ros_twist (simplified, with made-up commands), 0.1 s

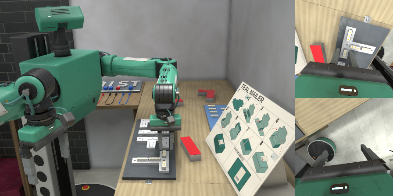R 405 -563 222, 0 0 -100, 0 -100 0, 110. L 577 -147 78, 1 0 -100, -94 -33 -1, 28. Base. Camera 861 -1035 606, -35 87 -34, 93 35 -4

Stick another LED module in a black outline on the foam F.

right_twist: {linear: {x: 0.000, y: 0.000, z: 0.000}, angular: {x: 0.00, y: 0.00, z: 0.00}}
right_gripper: {position: 0.110}
left_twist: {linear: {x: 0.050, y: 0.235, z: 0.005}, angular: {x: -0.01, y: 0.02, z: 0.86}}
left_gripper: {position: 0.028}
cmd_vel: {linear: {x: 0.000, y: 0.000}, angular: {z: 0.00}}
